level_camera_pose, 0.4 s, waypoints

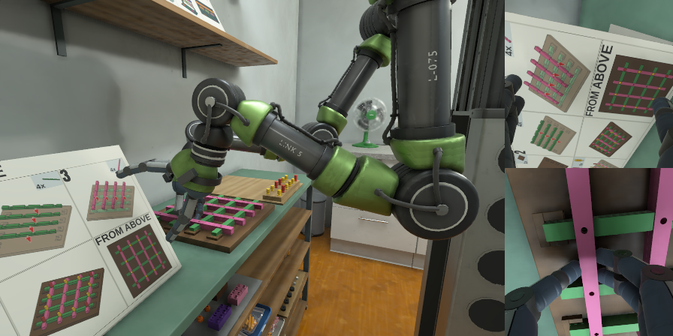R -176 296 701, 3 100 3, 41 -4 91, 11, tips 0 -15 145, 12 14 147, -12 14 147. L -193 170 476, -81 56 17, 55 83 -12, 126, tips 0 75 145, 12 -74 147, -12 -74 147. Base. Camera 336, 0 21 98, 100 0 0
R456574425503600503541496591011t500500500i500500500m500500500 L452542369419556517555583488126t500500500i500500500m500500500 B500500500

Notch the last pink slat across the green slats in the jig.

R456575425503600503541496591015t500497500i500503500m500503500
